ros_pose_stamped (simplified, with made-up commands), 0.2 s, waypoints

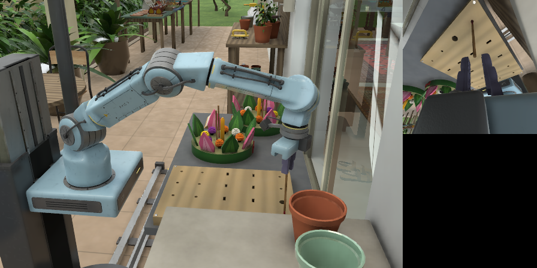R 686 -152 155, -4 2 -100, -50 -87 0, 18. Base. Camera 576 -1049 629, -12 91 -40, 99 13 -1
pose: {position: {x: 0.6860, y: -0.1520, z: 0.1554}, orientation: {x: -0.966, y: 0.256, z: 0.022, w: 0.004}}
gripper: {position: 0.0180}
base: {forward: 0.0000, left: 0.0000, turn_left: 0.000}

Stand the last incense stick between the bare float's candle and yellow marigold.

pose: {position: {x: 0.6863, y: -0.1510, z: 0.1497}, orientation: {x: -0.966, y: 0.258, z: 0.022, w: 0.004}}
base: {forward: 0.0000, left: 0.0001, turn_left: 0.000}
